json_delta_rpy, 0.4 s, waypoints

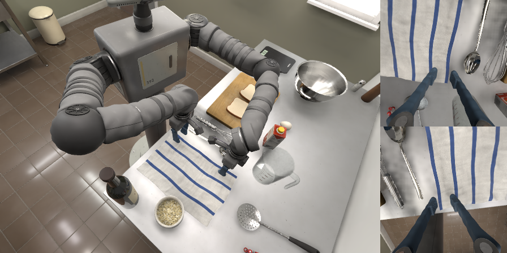R 322 -57 66, 0 0 -100, 22 -97 0, 36. L 552 -3 65, 0 0 -100, -22 98 0, 36. Camera 630 -335 815, -36 39 -85, 64 76 8

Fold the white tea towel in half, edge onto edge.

{"right": {"position": {"x": 0.0, "y": 0.4, "z": -3.8}, "rotation": {"roll": 0.1, "pitch": -0.1, "yaw": 0.1}}, "left": {"position": {"x": 1.4, "y": -0.2, "z": -3.0}, "rotation": {"roll": 0.0, "pitch": -0.1, "yaw": 0.2}, "grip": 0.27}}
